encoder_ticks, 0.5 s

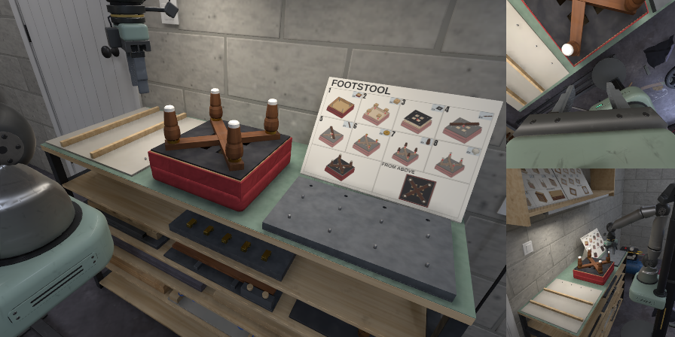R joints 0 -10 5 129 1 60 34, 344 30 293, 0 0 -100, -49 -87 0, 60. Torso joints 511. Base. Camera -91 -503 457, 75 42 -51, 50 -87 2
2050,1938,2107,3520,2061,2733,2434,60,511,0,0,2048

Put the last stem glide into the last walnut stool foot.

done
